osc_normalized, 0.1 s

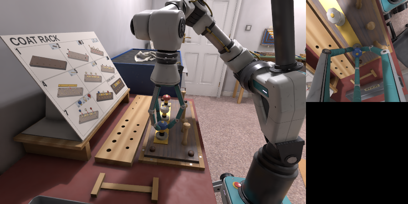R 507 155 72, 0 1 -100, -50 87 1, 29, tips 0 -20 199, 18 11 199, -18 11 199. Base. Camera 485 605 362, 11 -90 -42, -99 -13 3

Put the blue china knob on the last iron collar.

[0.001, 0.002, 0.006, 0.000, 0.000, 0.014, 0.83, 0.000, -0.044, 0.012, 0.056, 0.035, 0.022, -0.054, 0.031, 0.019, 0.000, 0.000, 0.000]
